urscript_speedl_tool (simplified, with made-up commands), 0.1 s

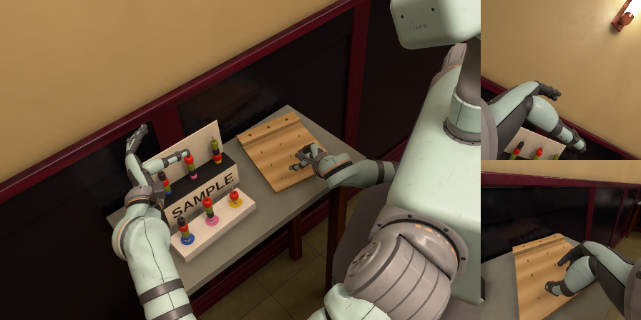R 46 893 827, -68 67 29, 40 1 92, 22, tips 13 15 104, 13 63 105, 6 36 62. L -211 560 595, 54 4 84, 82 19 -54, 81, tips 13 10 103, 18 -89 104, 3 -89 105. Camera 962, -9 72 69, 99 12 0

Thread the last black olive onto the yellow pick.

right: speedl(in_tool([-0.064, 0.149, -0.049, -0.50, -0.05, 0.46]), a=5)
right: rq_move(182)
right: set_thumb([0.000, 0.000, 0.000])
right: set_index([0.000, 0.000, 0.000])
right: set_middle([0.000, 0.000, 0.000])
left: speedl(in_tool([0.000, 0.000, 0.000, 0.00, 0.00, 0.00]), a=5)
left: rq_move(0)
left: set_thumb([0.000, 0.000, 0.000])
left: set_index([0.000, 0.000, 0.000])
left: set_middle([0.000, 0.000, 0.000])
